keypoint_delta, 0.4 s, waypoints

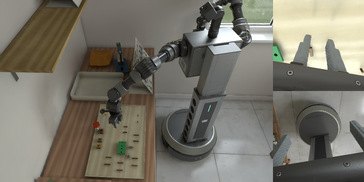R 515 1069 1574, 0 100 0, 98 0 20, 110. L -158 1192 804, 0 100 1, 37 -1 93, 28. Base. Camera 2063, -2 73 68, 100 2 0

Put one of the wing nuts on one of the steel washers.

R500500500 L500500500500500500500500500 B498500513
